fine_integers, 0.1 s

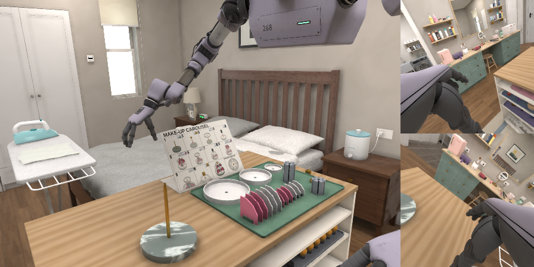R 335 -477 291, 0 0 -100, 100 0 0, 96, tips 15 -12 123, 26 105 124, 5 106 125, -16 106 122, -40 102 103. L 437 394 289, 10 -37 -92, -93 28 -22, 71, tips 15 12 123, 26 -105 125, 5 -43 74, -11 -40 67, -27 -37 60. Base. Camera 782 510 603, -58 -77 -26, -79 61 -4
33503,-47691,29116,-22186,-22210,-25,9600,1500,-1202,12307,2592,10540,12445,500,10632,12533,-1610,10616,12175,-3972,10201,10319,43730,39448,28872,17165,-24055,5587,7147,1502,1225,12300,2588,-10510,12455,500,-4334,7438,-1125,-3956,6654,-2698,-3735,5963,0,0,0

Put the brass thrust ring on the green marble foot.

33514,-47716,29127,-22200,-22215,-14,9600,1499,-1201,12307,2592,10539,12445,500,10631,12533,-1610,10615,12175,-3972,10200,10320,41306,41082,29278,17117,-23534,3655,7102,1500,1194,12310,2592,-10440,12445,500,-4327,7458,-1104,-3941,6674,-2668,-3742,5955,0,0,0
